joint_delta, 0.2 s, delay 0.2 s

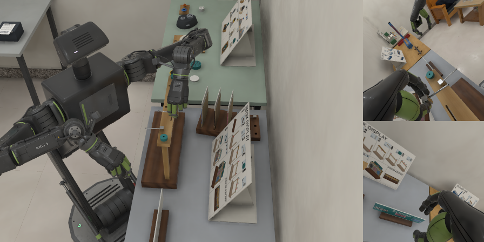R joints 121 59 -94 131 85 -68 50, 401 -139 338, 8 4 -100, 88 46 9, 40, tips 15 19 124, 23 75 125, 6 74 125, -10 40 66, -22 40 59. L joints 106 75 -72 132 113 -74 7, 322 195 342, 0 -1 -100, -57 82 -1, 12, tips 16 -34 123, 23 -61 125, 6 -61 125, -10 -43 56, -22 -42 51. Torso joints 392. Base. Camera 1260 -589 1508, -53 47 -71, 68 73 -4

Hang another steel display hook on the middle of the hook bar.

R507505504512502495508500t500500500i500501500m500501500r500500500l501500499 L505508505511506499504488t501492498i499505499m500504498r500500500l500500500 B473501526
